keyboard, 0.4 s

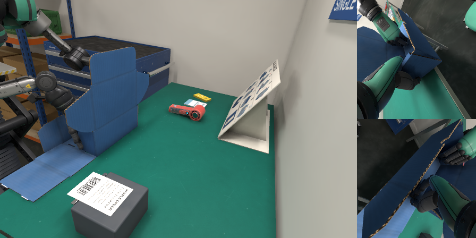R -266 422 548, 25 83 -49, 45 35 82, 10, tips 18 33 123, 22 48 125, 11 69 126, -12 47 122, -28 49 110. L -179 417 750, 36 93 -8, 35 -6 93, 6, tips 15 -44 122, 21 -67 124, 3 -64 124, -13 -65 120, -28 -66 109. Base. Camera 1244, 4 48 88, 100 -9 0

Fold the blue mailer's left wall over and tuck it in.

R> r1 s1 x10 thumb -1 -7 3 index 0 4 2 middle 1 0 -1 L> a1 f5 i1 x6 thumb 0 4 2 middle 1 -3 2 ring -1 -3 2
